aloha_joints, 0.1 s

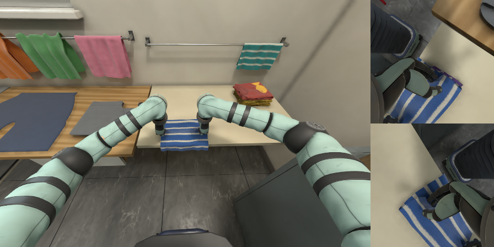R joints 80 41 -66 85 97 -97 -99, 618 -111 790, 73 11 -67, -67 -9 -74, 19, tips 13 23 104, 18 55 105, 4 55 105. L joints 70 28 -45 82 89 -116 -96, 619 84 790, 73 -11 -67, 66 -10 74, 20, tips 13 -23 104, 18 -55 105, 4 -56 106. Torso joints 161. Base. Head -3 34. Camera 205 -5 1271, 67 -4 -74, -5 -100 1
[1.218, 0.493, -0.793, 1.424, 1.552, -2.017, -1.682, 0.24, 0.013, -0.023, 0.104, 0.018, -0.055, 0.105, 0.004, -0.056, 0.106, 1.396, 0.711, -1.143, 1.481, 1.689, -1.686, -1.721, 0.24, 0.013, 0.023, 0.104, 0.018, 0.055, 0.105, 0.004, 0.055, 0.105, 0.161, 0.000, 0.000, 0.000, -0.050, 0.601]

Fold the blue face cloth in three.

[1.210, 0.512, -0.801, 1.478, 1.578, -2.042, -1.636, 0.24, 0.013, -0.024, 0.104, 0.018, -0.056, 0.105, 0.004, -0.056, 0.106, 1.395, 0.733, -1.148, 1.535, 1.699, -1.698, -1.683, 0.24, 0.013, 0.023, 0.105, 0.018, 0.055, 0.105, 0.004, 0.056, 0.105, 0.161, 0.000, 0.000, 0.000, -0.050, 0.601]
